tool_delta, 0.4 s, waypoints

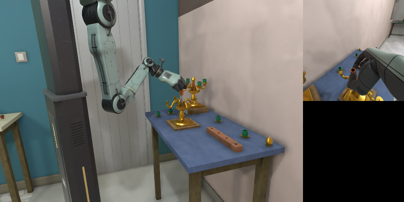R 179 232 1180, 52 76 40, 61 0 -79, 7, tips 23 37 129, 25 71 131, 8 54 75, -14 52 68. Base. Camera 470, -1 25 97, 100 5 0

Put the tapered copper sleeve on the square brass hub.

R494500507500500500493t502513494i502486492m500500500r500500500 B500500500
